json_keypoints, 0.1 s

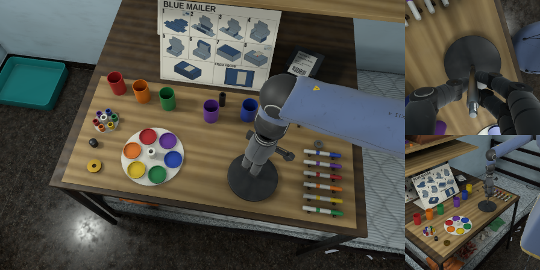R 610 -357 917, 0 0 -100, -81 58 0, 0, tips 0 -14 176, 15 13 178, -15 2 175. Base. Camera 268 -207 1797, 44 1 -90, 0 -100 -1
{"arm": {"points": [609.4, -357.4, 1037.3, 617.8, -362.9, 917.3, 601.6, -351.2, 917.3], "thumb": [0.0, -14.5, 176.1], "index": [15.2, 12.6, 177.7], "middle": [-15.2, 1.9, 174.6]}, "base": [0.0, 0.0, 0.000]}

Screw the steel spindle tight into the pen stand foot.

{"arm": {"points": [610.1, -359.6, 1036.7, 615.8, -366.8, 916.6, 605.4, -349.7, 916.8], "thumb": [0.0, -4.3, 171.9], "index": [15.2, 3.6, 174.8], "middle": [-15.2, 1.5, 174.5]}}
